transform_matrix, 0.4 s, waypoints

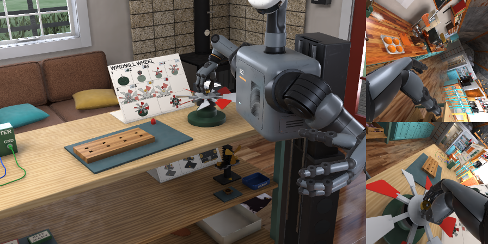R 68 -670 156, 0 0 -100, 95 31 1, 22, tips 16 29 122, 25 68 124, 6 66 123, -13 40 62. L 235 528 409, 89 -45 -1, -42 -84 34, 96, tips 17 13 122, 29 -106 124, 6 -107 125, -18 -107 121. Base. Camera 623 1163 772, -21 -90 -38, -97 24 -3
right matrix: -0.312 0.950 0.004 0.068 0.950 0.312 0.004 -0.670 0.002 0.005 -1.000 0.156; gripper: 0.022; thumb: 0.016 0.029 0.122; index: 0.025 0.068 0.124; middle: 0.006 0.066 0.123; ring: -0.013 0.040 0.062
left matrix: 0.159 -0.421 0.893 0.235 0.299 -0.841 -0.450 0.528 0.941 0.339 -0.008 0.409; gripper: 0.096; thumb: 0.017 0.013 0.122; index: 0.029 -0.106 0.124; middle: 0.006 -0.107 0.125; ring: -0.018 -0.107 0.121
base: 0.000 0.000 0.000

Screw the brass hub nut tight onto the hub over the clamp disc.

right matrix: 0.479 0.878 0.004 0.069 0.878 -0.479 0.002 -0.668 0.003 0.003 -1.000 0.157; gripper: 0.007; thumb: 0.021 0.054 0.113; index: 0.024 0.052 0.120; middle: 0.006 0.054 0.119; ring: -0.013 0.041 0.057
left matrix: 0.159 -0.421 0.893 0.235 0.300 -0.841 -0.451 0.530 0.940 0.340 -0.007 0.408
